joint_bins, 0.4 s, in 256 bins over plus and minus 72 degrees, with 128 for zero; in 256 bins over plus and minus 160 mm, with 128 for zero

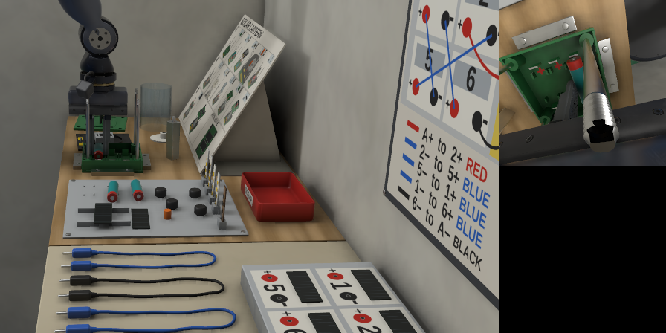R joints -5 42 110 -1 28 95, 414 31 831, 1 -1 -100, -100 -1 -1, 17. Torso joints 520. Base. Camera 425 -1413 1283, 19 93 -31, 98 -18 7

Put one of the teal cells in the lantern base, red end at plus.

128 129 128 128 127 127 1 128 128 128 128
